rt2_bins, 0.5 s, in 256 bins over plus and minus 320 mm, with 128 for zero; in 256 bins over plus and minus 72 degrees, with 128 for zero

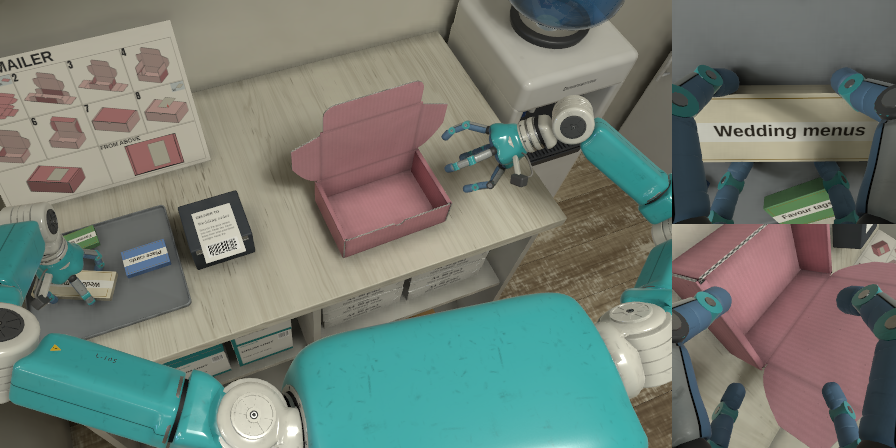R 473 -179 1015, 19 78 -59, 79 24 56, 92, tips 0 -53 123, 53 0 123, 0 53 123, -53 0 123. L 441 569 877, 1 0 -100, -50 86 -1, 78, tips 0 48 123, 47 0 123, 0 -43 123, -43 0 123. Base. Camera -142 220 1901, 51 -13 -85, -22 -98 2

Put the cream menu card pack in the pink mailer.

0 128 128 128 128 128 128 69 128 128 128 128 128 128 128 128 128 128 128 128 128 117 158 128 128 128 126 128 128 128 128 128 128 128 128 128 128 128 128 128 128 128
